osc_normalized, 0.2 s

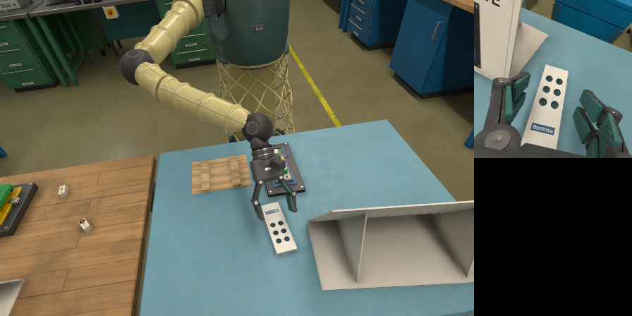R 1013 -124 64, 70 5 -72, 8 -100 0, 78. Base. Camera 1464 -233 713, -72 4 -69, 14 99 -10

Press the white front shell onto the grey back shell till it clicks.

[0.066, 0.005, -0.107, 0.000, 0.000, 0.000, -0.39, 0.000, 0.000, 0.000]
